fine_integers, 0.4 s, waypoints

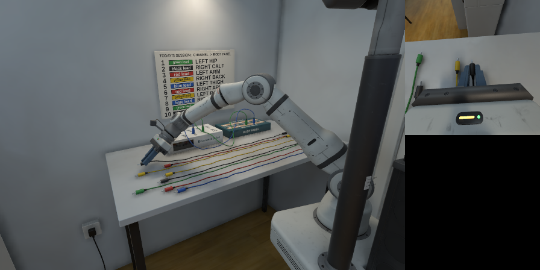R 457 625 40, -18 74 -65, 97 24 1, 12. Base. Camera -399 573 427, 92 -22 -32, -24 -97 -4
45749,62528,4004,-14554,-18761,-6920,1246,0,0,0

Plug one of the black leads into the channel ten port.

48819,49490,11689,-12311,-24117,-6488,0,-4,0,-5
